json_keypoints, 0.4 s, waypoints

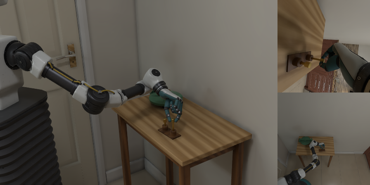R 266 -731 82, -68 -19 -71, 27 -96 0, 3, tips 15 33 124, 16 58 125, 6 44 67, -10 41 59, -21 40 53. Base. Camera -1026 -1244 810, 81 43 -39, 44 -90 -6
{"arm": {"points": [347.0, -708.4, 167.6, 262.6, -720.2, 82.3, 268.9, -742.4, 82.3], "thumb": [15.1, 32.9, 124.1], "index": [16.4, 58.5, 124.9], "middle": [6.2, 43.6, 66.8], "ring": [-9.6, 40.5, 58.5], "little": [-21.1, 39.8, 52.8]}, "base": [0.0, 0.0, 0.000]}

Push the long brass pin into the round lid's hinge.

{"arm": {"points": [343.3, -710.4, 176.0, 262.6, -721.7, 87.3, 268.1, -741.0, 87.0], "thumb": [16.3, 47.3, 119.2], "index": [18.2, 45.6, 120.1], "middle": [6.2, 43.6, 63.1], "ring": [-9.7, 41.8, 56.1], "little": [-21.1, 40.6, 51.4]}, "base": [0.1, 0.1, 0.000]}
